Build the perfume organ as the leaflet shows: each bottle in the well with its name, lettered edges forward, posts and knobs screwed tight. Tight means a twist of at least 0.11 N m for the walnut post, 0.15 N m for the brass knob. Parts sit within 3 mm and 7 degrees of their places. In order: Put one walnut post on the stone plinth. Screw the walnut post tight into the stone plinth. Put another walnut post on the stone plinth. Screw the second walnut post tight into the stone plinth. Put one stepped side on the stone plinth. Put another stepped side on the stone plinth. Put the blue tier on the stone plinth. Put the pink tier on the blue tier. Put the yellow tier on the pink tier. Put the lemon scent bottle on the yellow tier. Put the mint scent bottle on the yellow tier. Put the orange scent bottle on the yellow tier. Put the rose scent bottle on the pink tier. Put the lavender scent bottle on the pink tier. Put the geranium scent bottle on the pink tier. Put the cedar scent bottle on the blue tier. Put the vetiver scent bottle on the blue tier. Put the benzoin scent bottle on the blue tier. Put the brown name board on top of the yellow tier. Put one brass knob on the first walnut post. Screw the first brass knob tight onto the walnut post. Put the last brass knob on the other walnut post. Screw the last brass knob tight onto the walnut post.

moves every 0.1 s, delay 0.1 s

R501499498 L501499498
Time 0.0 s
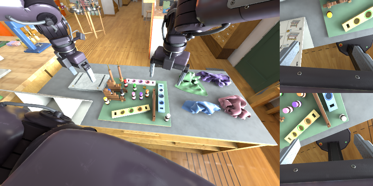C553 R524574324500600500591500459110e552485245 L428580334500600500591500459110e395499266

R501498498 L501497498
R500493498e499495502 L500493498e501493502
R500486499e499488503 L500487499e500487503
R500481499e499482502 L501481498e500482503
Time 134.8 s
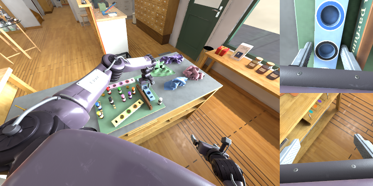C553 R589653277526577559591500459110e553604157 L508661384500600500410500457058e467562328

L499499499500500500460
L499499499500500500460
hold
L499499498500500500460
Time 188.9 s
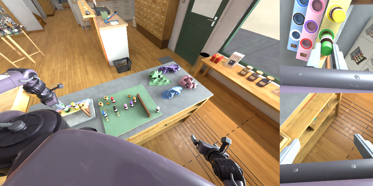C553 R590653277526577559591500459110e554605158 L358649331500600500565500424022e374548266

L501504499
L501504499
L501504498
L500504498
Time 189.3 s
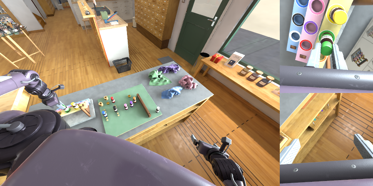C553 R590653277526577559591500459110e554605158 L358651331500600500565500424022e374549267

L500504499
hold
L501499499
hold
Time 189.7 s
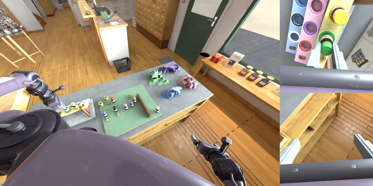C553 R590653277526577559591500459110e554605158 L358653331500600500565500424022e374549267

hold
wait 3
L500499499500500500510
hold
hold
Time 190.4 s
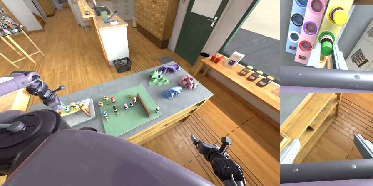C553 R590653277526577559591500459110e554605158 L358653331500600500565500424022e374549267

hold
hold
hold
L501498498
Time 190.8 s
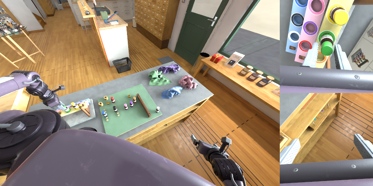C553 R590653277526577559591500459110e554605158 L357653331500600500565500424032e374549267

L501488498
L501478499501500500504
L507476502
L514480507
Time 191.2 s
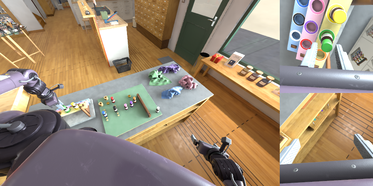C553 R590653277526577559591500459110e554605158 L358648331500600501565501424036e374548265

L526489515
L537497521499500500495
L544504524
L548508524
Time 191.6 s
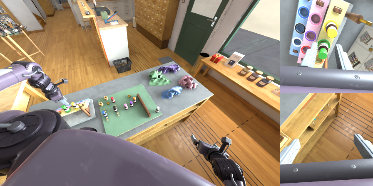C553 R590653277526577559591500459110e554605158 L366643336500600501565501424036e374548269

L549509521
L550509519501500500505
L551509516
L551510515
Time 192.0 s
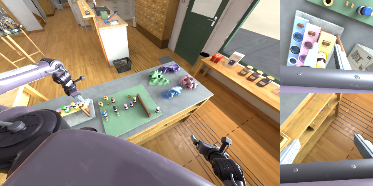C553 R590653277526577559591500459110e554605158 L390647348500600501565501424031e377550280

L551510514
L552510513
L552510512
L553511511
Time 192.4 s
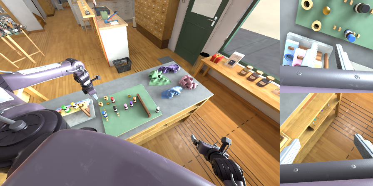C553 R590653277526577559591500459110e554605157 L412652355500600501565501424036e382554293

L552511511e525507534
L552510510
L552510511
L552511510
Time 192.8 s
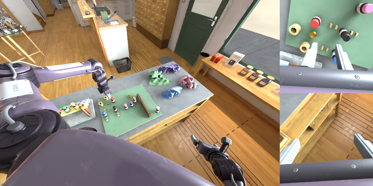C553 R590653277526577559591500459110e553604157 L435657360500600501565501424036e393557308

L552511510
L552511510500500500500
L552510510e543509524
L551510509e546508522
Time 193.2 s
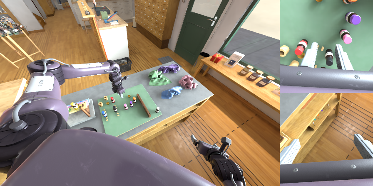C553 R590653277526577559591500459110e553604157 L458663365500600500565500424036e409563320

L546509509
L539507507
L528505504
L518503503
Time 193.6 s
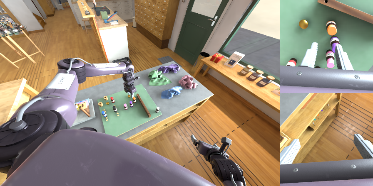C553 R589653277526577559591500459110e553604157 L478667369500600500565500424036e427566327

L509501501
hold
hold
hold
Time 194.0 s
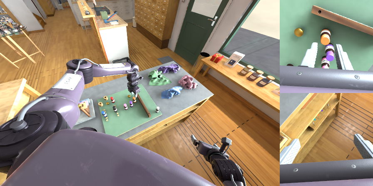C553 R589653277526577559591500459110e553604157 L484668371500600501565501424036e432567328

hold
L498508499
L497517500
L498522500499500500500
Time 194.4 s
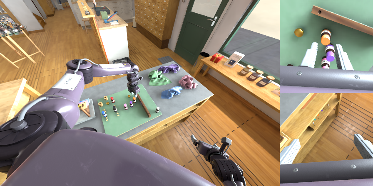C553 R590653277526577559591500459110e553604157 L483670371500600501565501424036e432568328

L499523499
L499519499
L499513499
L500506499
